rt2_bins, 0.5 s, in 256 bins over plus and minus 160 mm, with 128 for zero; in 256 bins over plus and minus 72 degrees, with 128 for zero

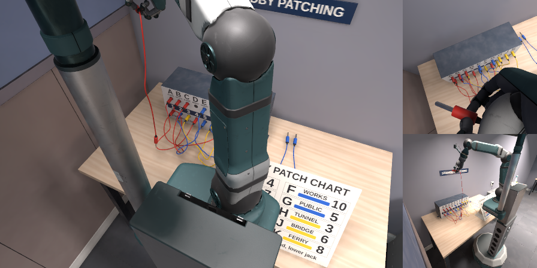R 325 416 632, -11 77 -63, 51 -50 -70, 2, tips 19 34 106, 18 57 108, 6 45 62. Base. Camera -233 -90 963, 56 33 -76, 46 -89 -5

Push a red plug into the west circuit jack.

0 116 146 120 131 128 129 255 128 125 130 127 130 130 128 128 128 128 128 128
